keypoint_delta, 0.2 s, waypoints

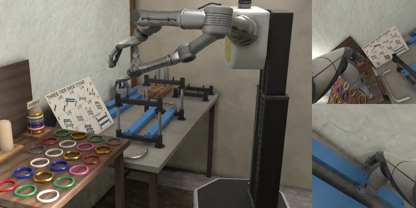R -229 759 2565, 0 100 0, -94 0 35, 61, tips 12 13 134, 26 89 135, 7 89 136, -11 44 71. L -129 376 1701, -6 100 2, 95 7 -31, 104, tips 9 10 133, 25 -112 135, 6 -113 135, -11 -113 131. Base. Camera 809, 0 31 95, 100 0 0

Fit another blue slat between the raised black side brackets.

R500515499503501499495501503t500500500i500500500m500500500r500500500 L500500500
